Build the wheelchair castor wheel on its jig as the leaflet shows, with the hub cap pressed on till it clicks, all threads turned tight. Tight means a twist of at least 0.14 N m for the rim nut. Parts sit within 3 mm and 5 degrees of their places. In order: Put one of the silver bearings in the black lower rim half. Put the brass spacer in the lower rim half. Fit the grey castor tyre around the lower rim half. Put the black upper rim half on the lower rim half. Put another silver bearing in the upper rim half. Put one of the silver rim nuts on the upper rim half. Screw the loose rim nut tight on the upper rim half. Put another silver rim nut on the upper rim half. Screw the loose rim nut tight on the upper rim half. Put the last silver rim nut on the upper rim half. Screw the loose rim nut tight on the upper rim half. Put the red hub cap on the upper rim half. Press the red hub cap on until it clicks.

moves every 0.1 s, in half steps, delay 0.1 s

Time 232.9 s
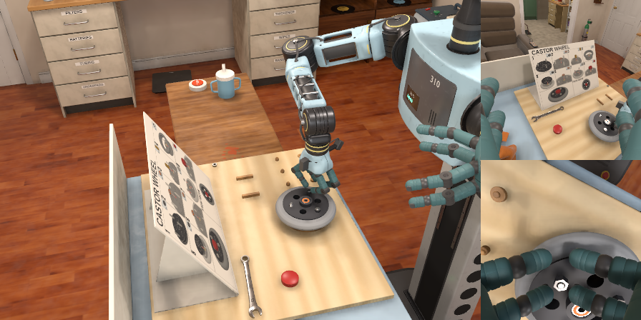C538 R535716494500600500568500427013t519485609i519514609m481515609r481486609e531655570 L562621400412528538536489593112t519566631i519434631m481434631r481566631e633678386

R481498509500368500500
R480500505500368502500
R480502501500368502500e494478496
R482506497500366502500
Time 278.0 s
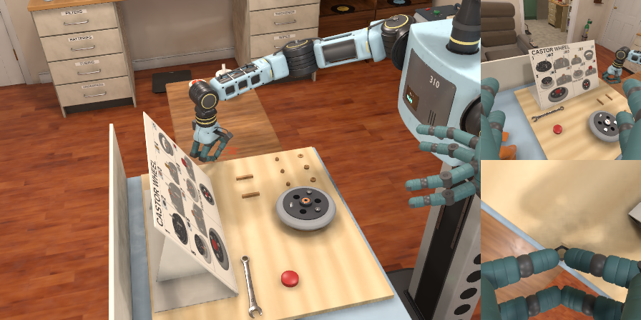C538 R463723541500600500441500420003t519491609i519510610m481506607r481494607e532657570 L562621400412528538536489593112t519566631i519434631m481434631r481566631e633678386

R606480503500490500500
R606480475500464500500
R594480442498436498500
R578480413500416498500
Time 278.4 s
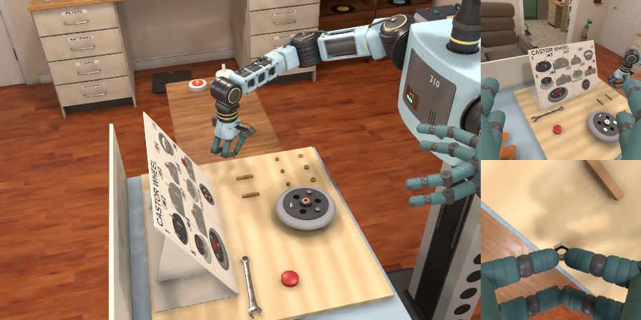C538 R481719537499600500456499410003t519491609i519510610m481506607r481494607e539658587 L562620400412528538536489593112t519566631i519434631m481434631r481566631e633678386

R569480397500408498500e486498473
R566480390500406498500e479494458
R566480388500404498500
R566480390498406498500
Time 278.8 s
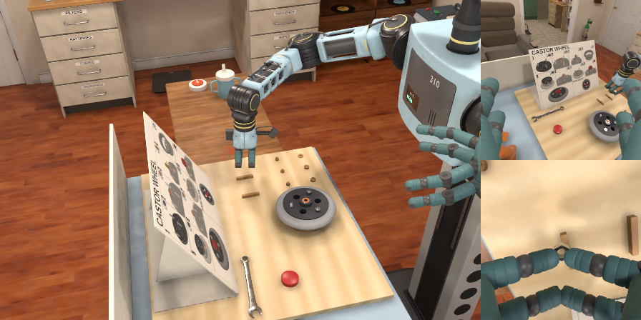C538 R492716519499600500510500400003t519491609i519510610m481506607r481494607e536658582 L562621400412528538536489593112t519566631i519434631m481434631r481566631e633678386

R566480390498406498500
R564478390498406500500
R564478388500406500500
R564480390500406500500
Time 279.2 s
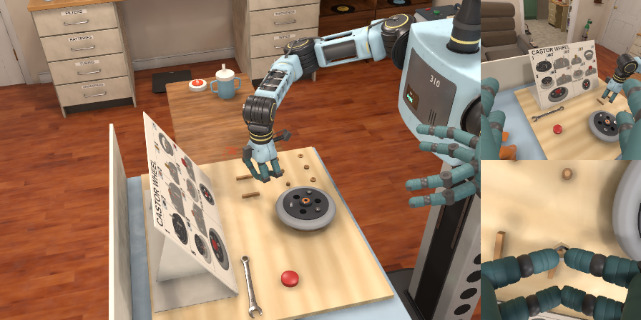C538 R501713502500600500556500417003t519491609i519510610m481506607r481494607e533658573 L562621400412528538536489593112t519566631i519434631m481434631r481566631e633678387

R564480390498406500500
R562480394498408500500
R559482400498414500500
R545496423498432500500e497486430
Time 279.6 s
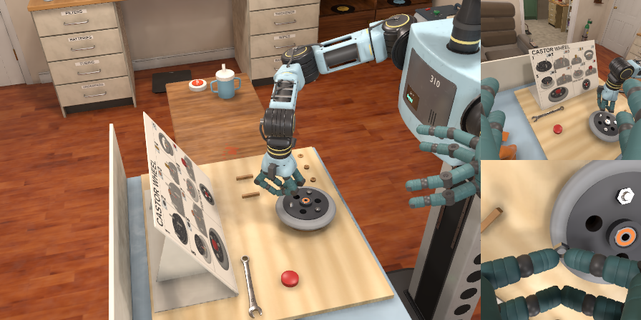C538 R512710482500600500592500460003t519491609i519510610m481506607r481494607e530657559 L562621400412528538536489593112t519566631i519434631m481434631r481566631e633678386

R532510448498454500500e501496452
R518512475
R509508493498490500500
hold
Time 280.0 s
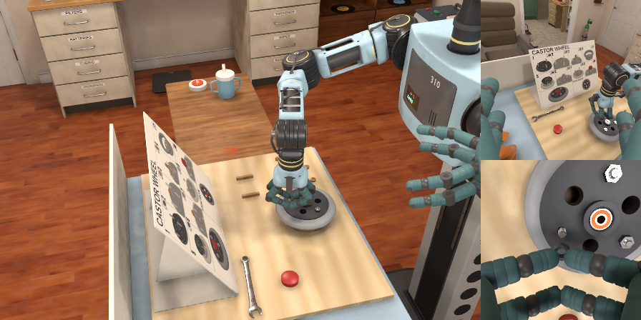C538 R517711473500600500599500486003t519491609i519510610m481506607r481494607e530656549 L562621400412528538536489593112t519566631i519434631m481434631r481566631e633678386

hold
hold
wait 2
R500498504
hold
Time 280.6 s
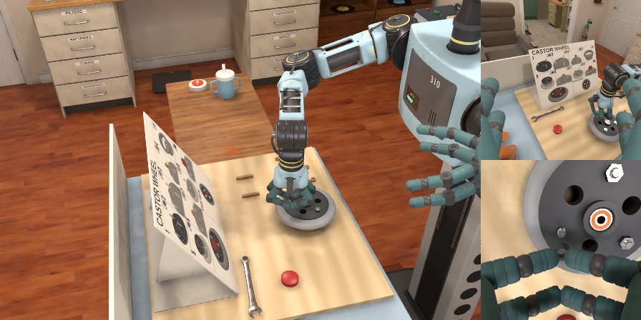C538 R517711473501600499599499486003t519491609i519510610m481506607r481494607e530656549 L562621400412528538536489593112t519566631i519434631m481434631r481566631e633678386

hold
hold
R503512508t500504498
R503526512502502502500
R503530514
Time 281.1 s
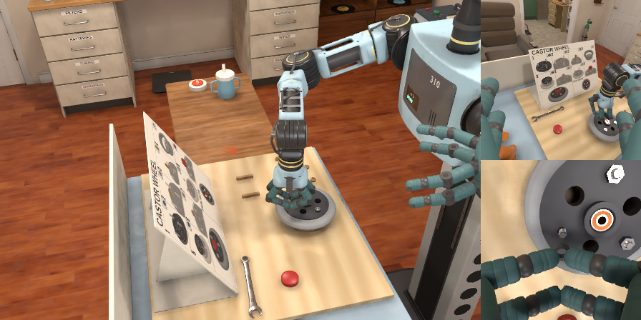C538 R517711473501600499599499486003t519491609i519510610m481506607r481494607e530656549 L562621400412528538536489593112t519566631i519434631m481434631r481566631e633678386

R503524510
R504518506
R502514502
hold
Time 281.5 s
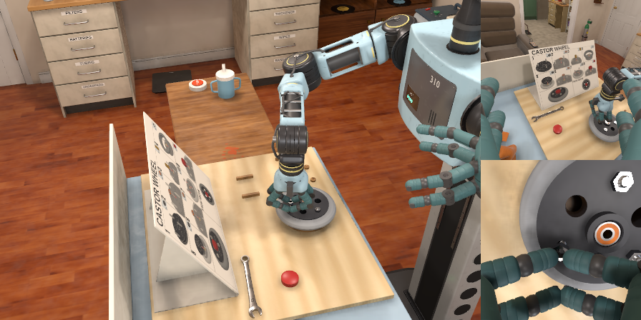C538 R517716475500600500599500486003t519490611i519509608m481506607r481494607e531658550 L562621400412528538536489593112t519566631i519434631m481434631r481566631e633678386

Rt500506496i500494497
R502500502m500495497
Ri500498500r500505498
hold
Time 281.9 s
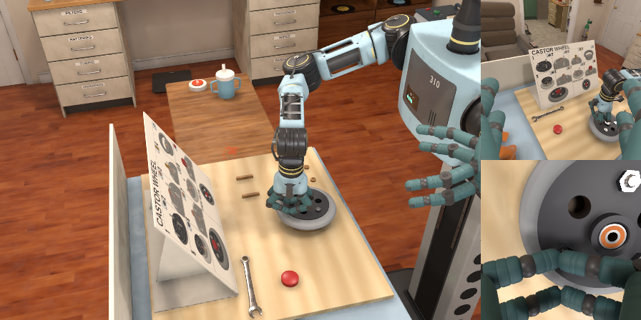C538 R517717475500600500599500486000t519493608i519505606m481506608r481494608e531658550 L562621400412528538536489593112t519566631i519434631m481434631r481566631e633678386

Ri500497499
R500498504500520500500r500505497
R496500506500554500500t500503498i500499500m500497498r500503498
R489500509500584500500t500501500i500501502m500499500r500500499
R489500511500600500500t500501499
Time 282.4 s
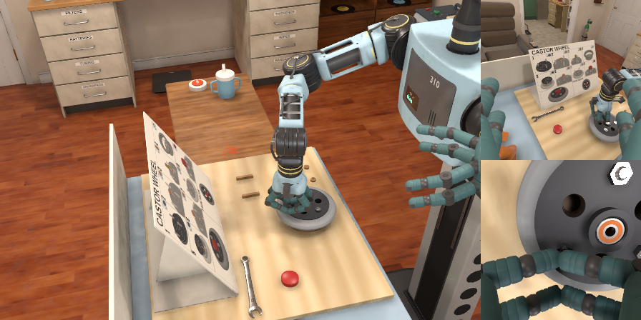C538 R516717475500600500595500468000t519493609i519505606m481506608r481494608e531659550 L562621400412528538536489593112t519566631i519434631m481434631r481566631e633678386

R489500513500606500500i500501501m500499499r500500499
R491500515500608500500e503510508
R491500515500608500500t500503498i500498499m500497498r500503498e503510510
R495500518500608500500t500505496i500496497m500495496r500506496e503512512
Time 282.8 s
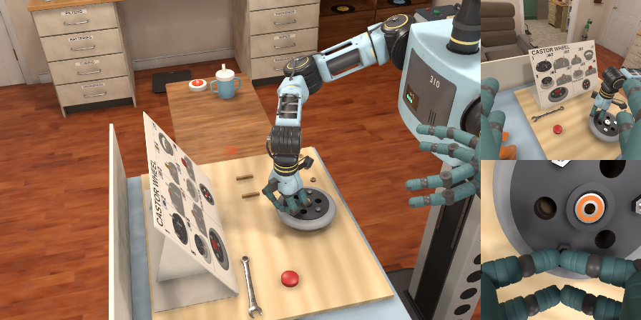C538 R514717477500600501558500419000t519492609i519506607m481506608r481493608e532661551 L562621400412528538536489593112t519566631i519434631m481434631r481566631e633678386

R497500518500608502500t500505497e505516512
R501500518500608502500i500497498m500495497e507516515
R505500518500608500500m500495497r500505497
R507500519500608500500
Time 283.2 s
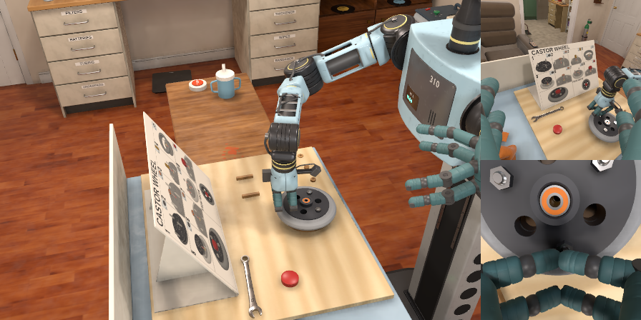C538 R513717480500600500498500400000t519493609i519505606m481505608r481494607e532663554 L562621400412528538536489592112t519566631i519434631m481434631r481566631e633678386

R509500517500610500500
R511500515500610500500
R511500513500608500500
R513500511500608500500t500501499i500501501m500500499r500501500
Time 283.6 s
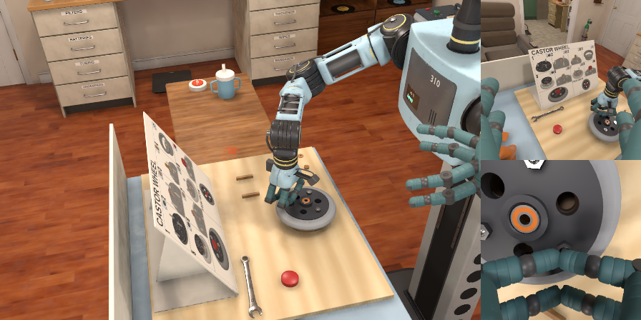C538 R515717483501600500432500427000t519493609i519505606m481505608r481494608e535668557 L562621400412528538536489593112t519566631i519434631m481434631r481566631e633678387

R513500509500608500500r500500499e510520507
R516500507500608500500t500503498i500499500m500498498r500502498
R516500505502608500500t500504497i500496498m500495497r500504497
R516500501500610500500t500505497m500495497r500504497
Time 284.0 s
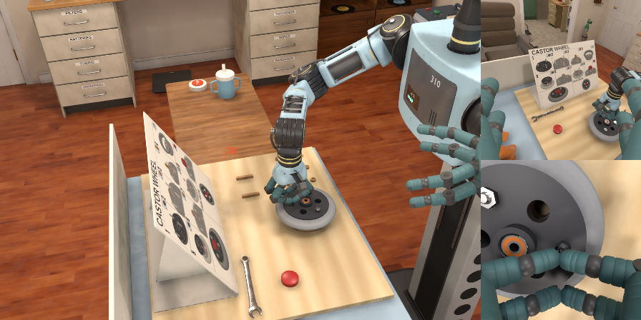C538 R518717484501600500403500474000t519492609i519506607m481506608r481493608e536671558 L562621400412528538536489593112t519566631i519434631m481434631r481566631e633678386

R512500501500590500500m500496497
R506500500500556500500
Rt500502499i500502501m500501500r500499500
hold
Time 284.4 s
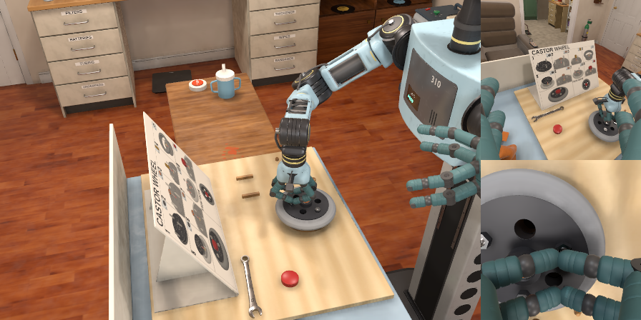C538 R520717484500600500402501521000t519492609i519505607m481506608r481494607e539675557 L562621400412528538536489593112t519566631i519434631m481434631r481566631e633678386

hold
Rt500503498i500499500m500499499r500501499
Ri500498499m500497498r500503498
R498498504t500501498i500500499m500500499r500500499
R496496504500494500500t500497499i500505501m500506501r500495501
R490492503500456500500t500494500i500508502m500509502r500491502
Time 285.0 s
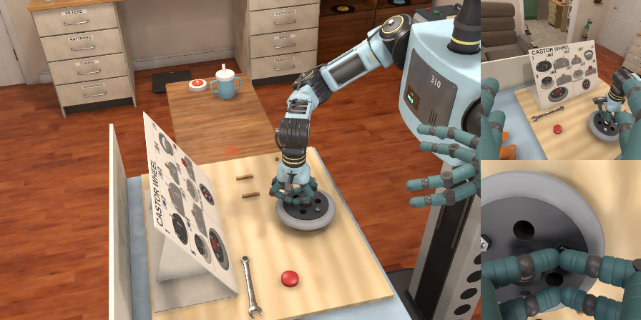C538 R519717484501600500402501522000t519491609i519507607m481508608r481492607e539675557 L562621400412528538536489593112t519566631i519434631m481434631r481566631e633678386

R484488503498414500500t500494500
R482488499498382500500r500496501
R482492497500370500500t500499500m500502500
R482496493500368500500e480462493
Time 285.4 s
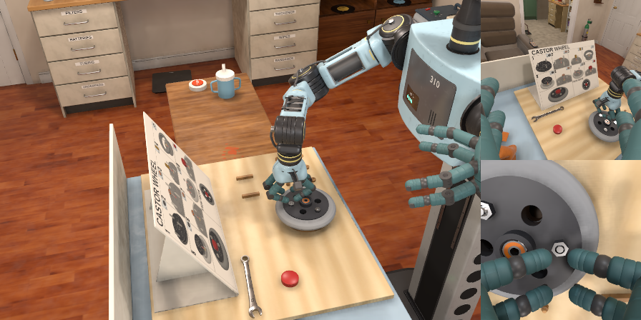C538 R516715484501600500407501463012t519485609i519513609m481515609r481485609e536671557 L562621400412528538536489593112t519566631i519434631m481434631r481566631e633678386

R485498489500368500500i500501500m500499500
R487498487498368500500m500499500
R491500485498368500500
R495498482498366500500
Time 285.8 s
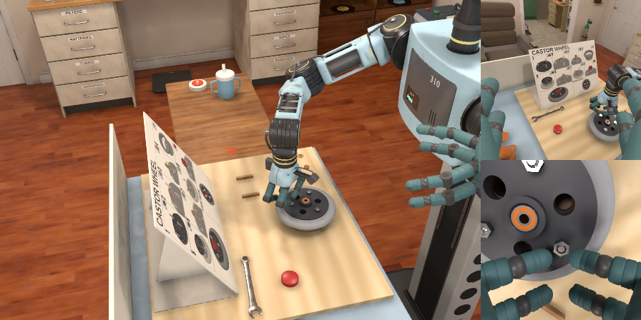C538 R514715481501600500461501408012t519486609i519514609m481514609r481485609e533665555 L562621400412528538536489593112t519566631i519434631m481434631r481566631e633678386

R501500482500366500500
R503498480500366502500
R507498482500368502500
R511500483498368500500e493478485
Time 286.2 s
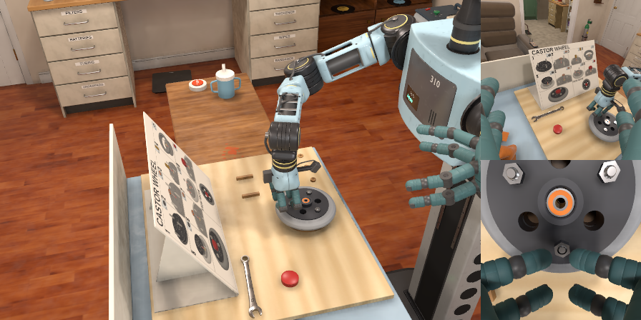C538 R514715478500600501530501405012t519486609i519514609m481514609r481485609e532663552 L562621400412528538536489593112t519566631i519434631m481434631r481566631e633678386

R515504487498368500500e493480487
R519508489500366500500e495482492
R519510493500374500500
R514506497500412500500
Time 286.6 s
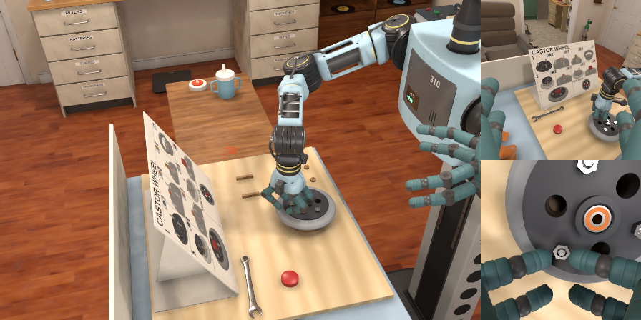C538 R516717475500600501593500463012t519486609i519514609m481514609r481485609e531659550 L562621400412528538536489593112t519566631i519434631m481434631r481566631e633678386

R508502499500454500500
hold
hold
hold
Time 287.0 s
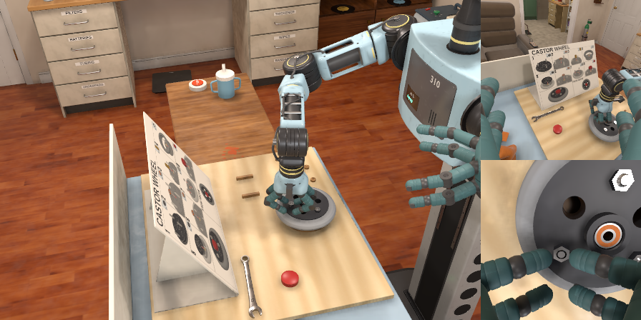C538 R517717475500600501598500482012t519486609i519514609m481514609r481485609e531658550 L562621400412528538536489593112t519566631i519434631m481434631r481566631e633678386

hold
R502500502498504500500t500505500i500495500m500495500r500505500
R502502502498506500500
R500502502500508500500t500505500i500495500m500495500r500505500
R500500502500508500500t500503500i500495500m500495500r500505500
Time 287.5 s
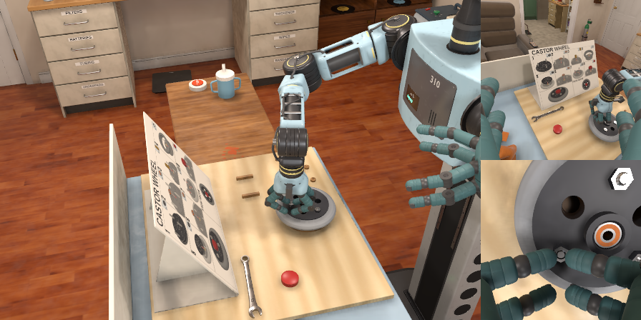C538 R517717475500600501598500480004t519490609i519510609m481510609r481489609e531659550 L562621400412528538536489593112t519566631i519434631m481434631r481566631e633678386

R500500502500510500500t500499500i500501500m500495500r500505500
R498502504500520500500t500499500i500501500m500495500r500505500
R494502506500554500500t500502499i500498499m500499499r500501499
R487500509500590500500t500504498i500495497m500497496r500503496
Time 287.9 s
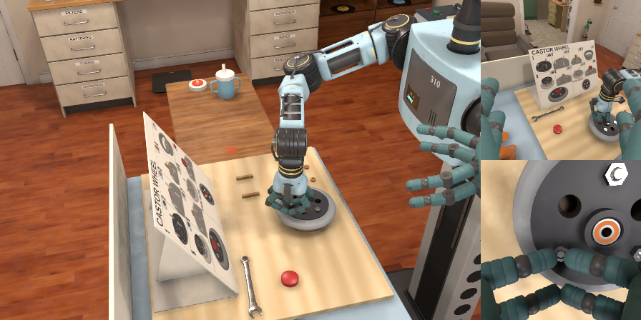C538 R517717475500600501594500466004t519490609i519510609m481506610r481493610e531659550 L562621400412528538536489593112t519566631i519434631m481434631r481566631e633678386

R485500513500616500500t500505497i500492496m500495495r500505495
R487502517500626500500
R489502519500628500500
R492502522500628502500e505516514
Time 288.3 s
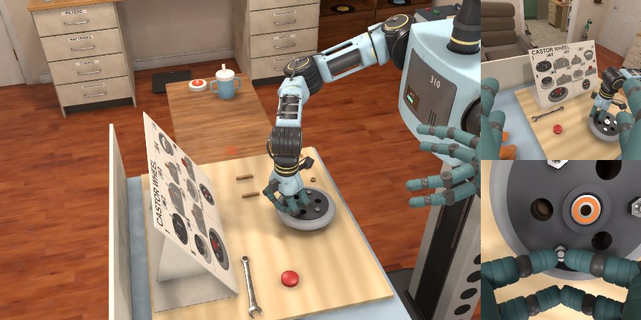C538 R514717477501600501557500418003t519490609i519510609m481506608r481494608e532661551 L562621400412528538536489593112t519566631i519434631m481434631r481566631e633678386

R496502524500628502500e505514516
R498502524500628500500e507518519
R504502522500630500500e509522519
R506502523500630500500e511524517
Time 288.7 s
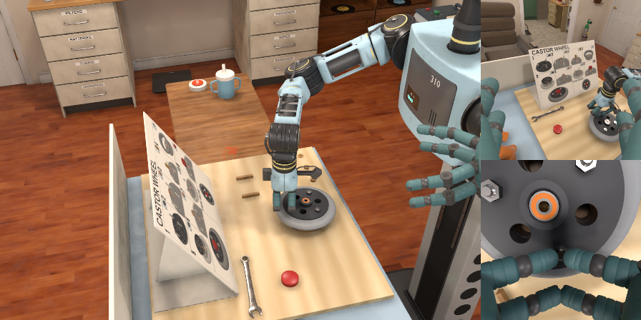C538 R514717481501600500475500403003t519490609i519510609m481506608r481494608e533665555 L562621400412528538536489593112t519566631i519434631m481434631r481566631e633678386

R511502521500630500500e511526515
R515502519500628500500
R517502515500628500500
R519502513500628500500
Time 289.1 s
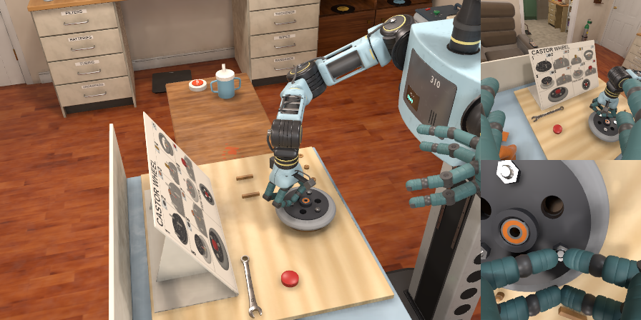C538 R515717483501600499420500441003t519490609i519510609m481506608r481494608e535669557 L562621400412528538536489593112t519566631i519434631m481434631r481566631e633678386

R521502510500630500500
R520502505500622500500
R514502503500586498500
R508502503
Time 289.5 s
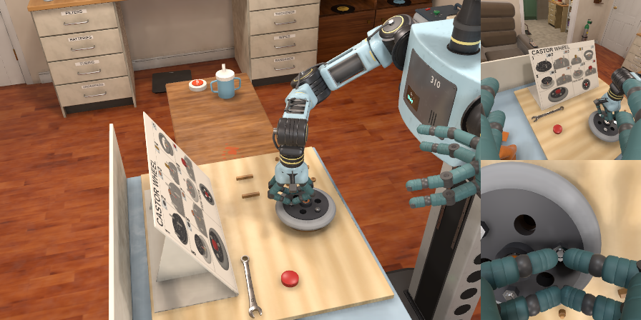C538 R519717484500600499401500511003t519490609i519509609m481506608r481494608e538674558 L562621400412528538536489593112t519566631i519434631m481434631r481566631e633678386

R504502502502516500500
hold
hold
hold
